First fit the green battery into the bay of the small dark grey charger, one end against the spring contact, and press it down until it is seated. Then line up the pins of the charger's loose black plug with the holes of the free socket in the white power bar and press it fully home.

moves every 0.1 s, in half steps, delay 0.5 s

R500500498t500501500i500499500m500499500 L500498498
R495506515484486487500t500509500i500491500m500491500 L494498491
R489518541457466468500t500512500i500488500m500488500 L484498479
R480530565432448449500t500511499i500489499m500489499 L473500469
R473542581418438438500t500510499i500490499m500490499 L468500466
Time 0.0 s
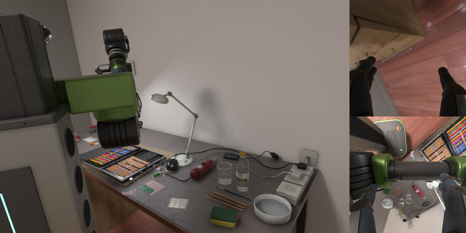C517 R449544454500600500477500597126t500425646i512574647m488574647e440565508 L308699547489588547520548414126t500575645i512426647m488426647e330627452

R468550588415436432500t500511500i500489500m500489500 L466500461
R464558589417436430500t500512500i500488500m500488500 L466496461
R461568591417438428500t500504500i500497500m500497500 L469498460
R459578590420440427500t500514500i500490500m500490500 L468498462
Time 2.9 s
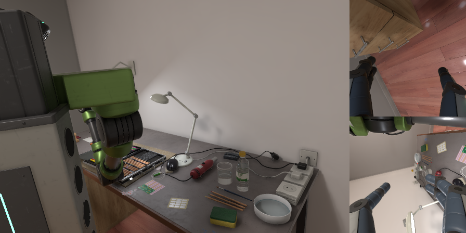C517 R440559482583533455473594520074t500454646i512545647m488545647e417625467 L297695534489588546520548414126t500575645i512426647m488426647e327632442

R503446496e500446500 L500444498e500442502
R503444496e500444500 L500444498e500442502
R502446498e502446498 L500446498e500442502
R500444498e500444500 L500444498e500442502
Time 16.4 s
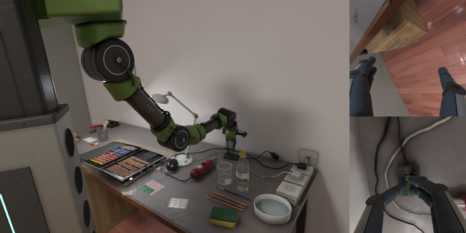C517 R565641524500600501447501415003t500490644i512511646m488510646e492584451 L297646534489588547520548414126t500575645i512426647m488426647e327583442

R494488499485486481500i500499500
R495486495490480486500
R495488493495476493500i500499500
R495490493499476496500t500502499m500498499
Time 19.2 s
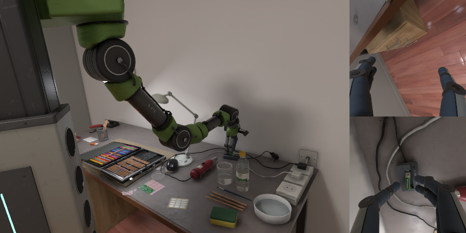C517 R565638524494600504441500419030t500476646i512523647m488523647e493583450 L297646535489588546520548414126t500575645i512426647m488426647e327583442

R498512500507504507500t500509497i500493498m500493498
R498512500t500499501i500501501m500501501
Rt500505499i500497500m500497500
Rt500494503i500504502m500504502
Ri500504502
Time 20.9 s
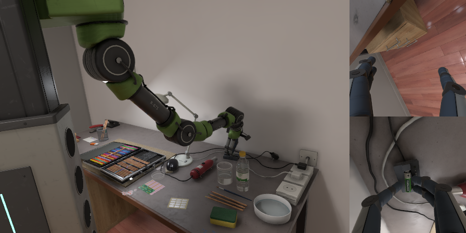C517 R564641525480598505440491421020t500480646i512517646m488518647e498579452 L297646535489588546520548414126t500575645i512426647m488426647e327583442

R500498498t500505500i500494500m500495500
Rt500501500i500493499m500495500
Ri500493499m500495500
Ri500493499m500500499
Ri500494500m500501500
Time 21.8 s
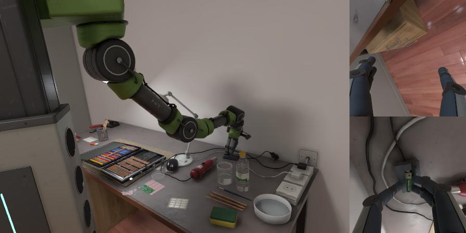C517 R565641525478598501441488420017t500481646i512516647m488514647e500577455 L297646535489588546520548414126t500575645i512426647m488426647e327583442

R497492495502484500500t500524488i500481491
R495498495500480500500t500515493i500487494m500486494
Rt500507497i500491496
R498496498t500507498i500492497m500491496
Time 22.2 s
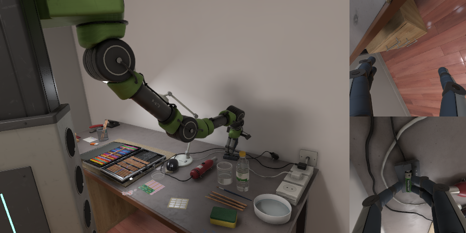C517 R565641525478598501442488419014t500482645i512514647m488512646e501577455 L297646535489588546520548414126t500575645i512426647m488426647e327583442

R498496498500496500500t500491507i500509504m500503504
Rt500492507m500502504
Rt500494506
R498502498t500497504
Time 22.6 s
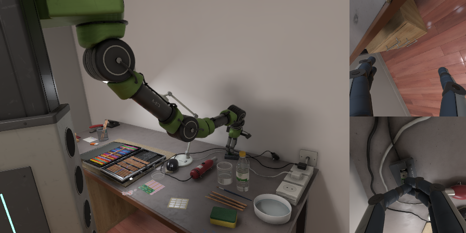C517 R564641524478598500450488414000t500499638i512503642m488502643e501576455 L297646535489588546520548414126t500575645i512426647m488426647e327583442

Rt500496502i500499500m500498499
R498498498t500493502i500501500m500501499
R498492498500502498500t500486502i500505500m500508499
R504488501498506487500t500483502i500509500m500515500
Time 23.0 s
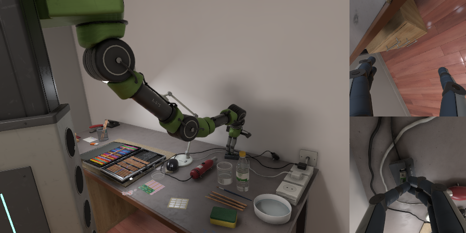C517 R564640524478598499452488413000t500497642i512510646m488505647e502576455 L297646534489588547520548414126t500575645i512426647m488426647e327583442

R508488501498512477500t500485501m500514500
R509492504498514475500t500489501
R506500501500512480500
R504508501499508486500
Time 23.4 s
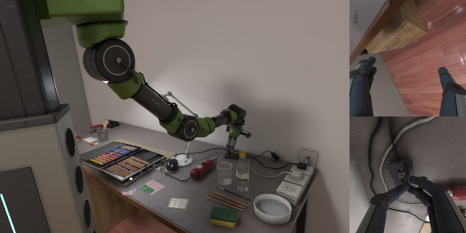C517 R564640524478598499452488413000t500495643i512511646m488505646e502576455 L297646535489588546520548414126t500575645i512426647m488426647e327583442

R502514498
R500520498
R500522498
R498518500
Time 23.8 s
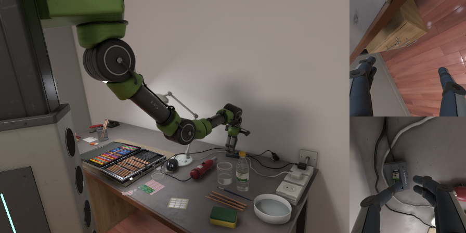C517 R566639525488599499446493416023t500479645i512519646m488519646e498579454 L297646535489588546520548414126t500575645i512426647m488426647e327583442

Rt500497501
hold
Rt500496502
hold
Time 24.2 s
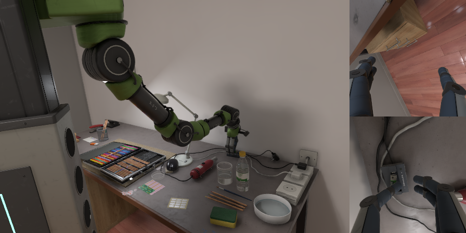C517 R566640525493600499444495418024t500479645i512520646m488520646e496580453 L297646534489588546520548414126t500575645i512426647m488426647e327583442

hold
R498492498
R499478496
R500466498
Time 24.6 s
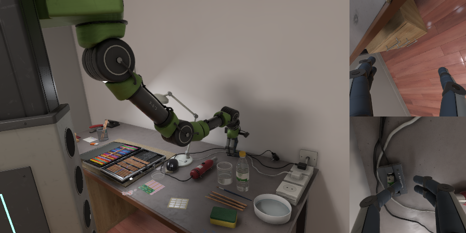C517 R567641525494600499444496418023t500479645i512520646m488520646e496580454 L297646534489588547520548414126t500575645i512426647m488426647e327583442

R504460503500500500500
R512470512501500496500t500501499
R522484524499500494500t500503499
R527498529497500491500
R525508529497502491500
R517516519
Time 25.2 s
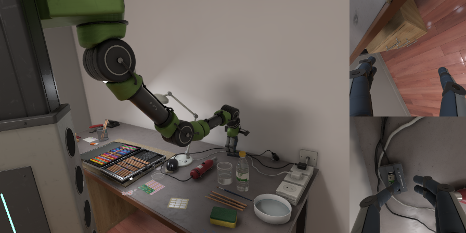C517 R567639525493600499444495418027t500476647i512520646m488520646e496580453 L297646535489588546520548414126t500575645i512426647m488426647e327583442

R509524508
R502530500
R500530498
R500520498
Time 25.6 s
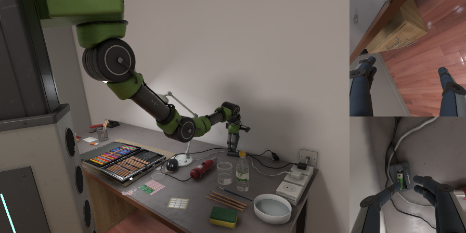C517 R570636528496600498443496418025t500478646i512520646m488520646e498577456 L297646534489588546520548414126t500575645i512426647m488426647e327583442

hold
hold
Rt500498501
R497508495
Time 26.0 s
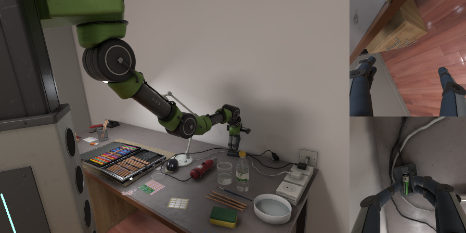C517 R572640531498600497443497418025t500478646i512520646m488520646e500574459 L297646535489588546520548414126t500575645i512426647m488426647e327583442

Rt500497501
R487510494498496502500
R469510492498490502500t500496501
R451510491498484502500
R437510489500480502500t500497501
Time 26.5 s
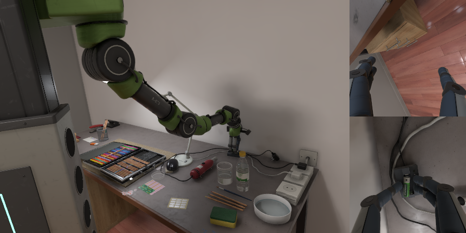C517 R572642531499600498443498418022t500480645i512520646m488520646e500574459 L297646534489588547520548414126t500575645i512426647m488426647e327583442

R433510486498480502500
R431510486498480502500t500499501
R431510486497478504500
R431510486497478504500t500500501
R442512485497482504500t500501501
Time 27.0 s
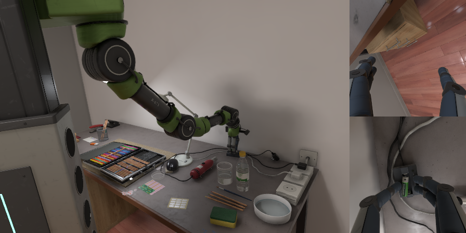C517 R570642531499600498446498416025t500478645i512520646m488520646e498576458 L297646535489588547520548414126t500575645i512426647m488426647e327583442

R459512489
Rt500501501
Rt500501501
hold
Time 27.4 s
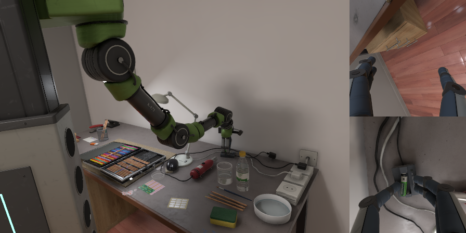C517 R560642529500600499456499410026t500476645i512520646m488520646e491583453 L297646534489588546520548414126t500575645i512426647m488426647e327583442

R493512495t500501501
R493510495
R494504497
R498498498
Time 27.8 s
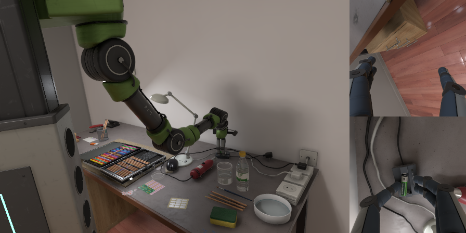C517 R553642528500600499462499407025t500478646i512520646m488520646e487586450 L297646534489588547520548414126t500575645i512426647m488426647e327583442

R504498503495514503500
R507498507493526503500
R507502507493528503500
R504504503496520501500t500499499
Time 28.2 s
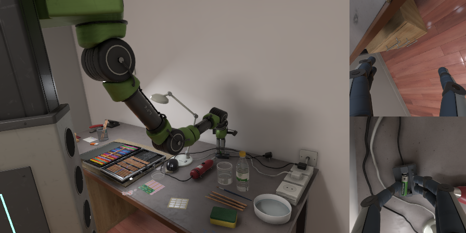C517 R553641528500600499462499407024t500478646i512520646m488520646e487587450 L297646534489588547520548414126t500575645i512426647m488426647e327583442

R500504500498512502500
Rt500497500
hold
R498502498t500496501
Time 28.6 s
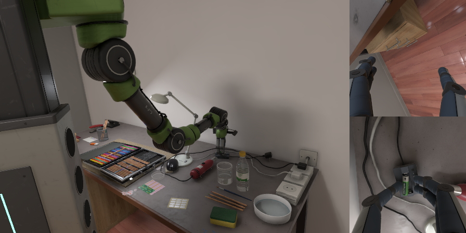C517 R553641529498600497457497410023t500480646i512520646m488520646e487586452 L297646535489588546520548414126t500575645i512426647m488426647e327583442

hold
Rt500496501
Rt500495501
hold
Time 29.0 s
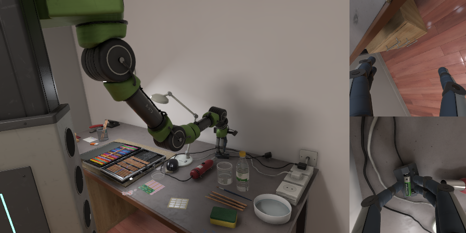C517 R554642530497600496449495414022t500481645i512520646m488520646e488584453 L297646535489588546520548414126t500575645i512426647m488426647e327583442

hold
hold
Rt500502501i500496500m500496500
R498504498t500503500
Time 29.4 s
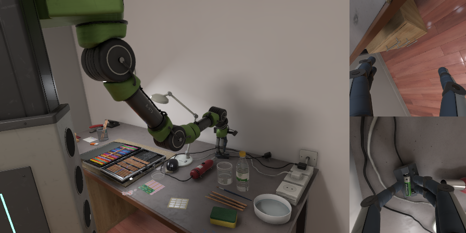C517 R554642530497600496449495414023t500480645i512520646m488520646e488584453 L297646535489588546520548414126t500575645i512426647m488426647e327583442

Rt500504500m500496500
Rt500505500i500496500m500496500
Ri500496500m500496500
Rt500504500i500496500m500496500
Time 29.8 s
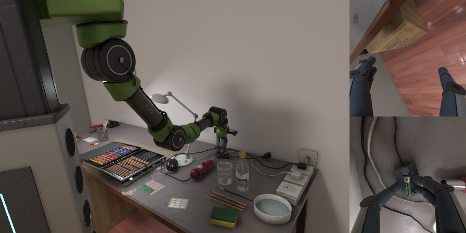C517 R554642530497600496449495414024t500479645i512520646m488520646e488584453 L297646535489588546520548414126t500575645i512426647m488426647e327583442

Rt500504500i500496500m500499500
Rt500504500i500496500m500501500
Rt500504500i500501500
Rt500501500i500498500m500498500
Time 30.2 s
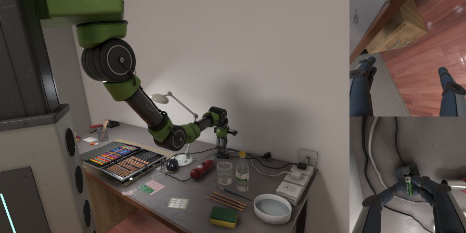C517 R554642530497600496449495414015t500483645i512515646m488515646e488584453 L297646535489588546520548414126t500575645i512426647m488426647e327583442

Rt500504498i500495498m500495498
Ri500494498
Rm500496499
hold
hold
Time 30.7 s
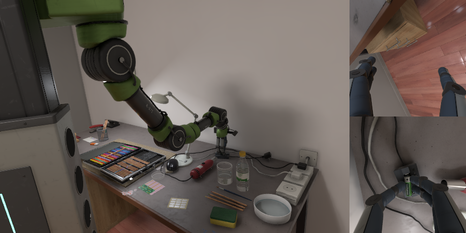C517 R554642530497600496449495414009t500488645i512513647m488515647e488584453 L297646535489588546520548414126t500575645i512426647m488426647e327583442

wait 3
R498500498
R498494498
R498488498
R498484498500496500500
R497484495498492498500t500505498m500496498
R497484493499482494500m500495498
R497488491497472491500i500497499
R497492491496464491500t500502499
R497494491496466491500t500499503i500499502m500499502
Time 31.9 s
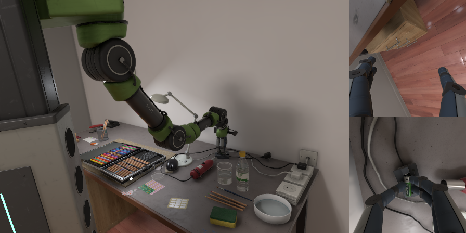C517 R554641530497600495449494414007t500488644i512511646m488513646e488584453 L297646535489588546520548414126t500575645i512426647m488426647e327583442

Rt500494503i500499502
Ri500498501m500498501
Ri500497500m500496500
R498498498500498500500t500511496i500493497m500493497
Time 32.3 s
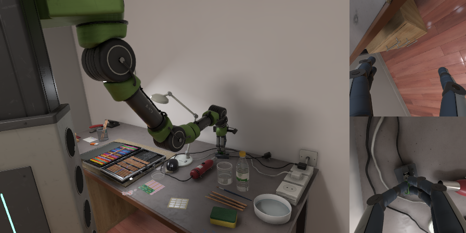C517 R554639529500600494456495410000t500492643i512508645m488509645e488585453 L297646535489588546520548414126t500575645i512426647m488426647e327583442

Rt500502500i500499500m500498500
Rt500501501m500499501
Rt500499500i500499500m500499500
R498496498502504502500i500499500m500500499
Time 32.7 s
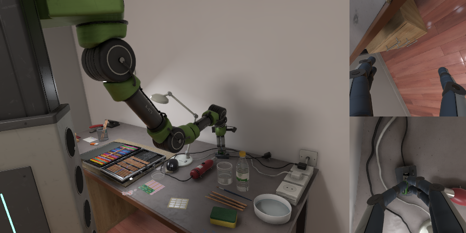C517 R554639528504600493469495405001t500490645i512507647m488508647e487586452 L297646535489588546520548414126t500575645i512426647m488426647e327583442

R498496500503510507500t500496500i500505500m500505500
R498494500506516511500t500491501i500513501m500512501
R498494500507520516500t500490501i500515501m500514501
R498492500507522516500
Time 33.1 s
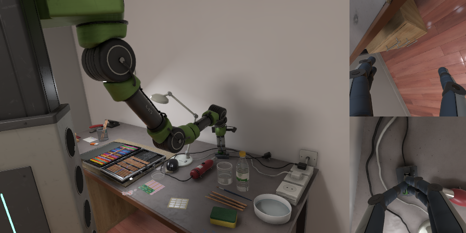C517 R554639528505600493470494405000t500491645i512504646m488504646e487586452 L297646535489588546520548414126t500575645i512426647m488426647e327583442

R498492502507522516500
R498496502508520514500
R498506500
R498514498
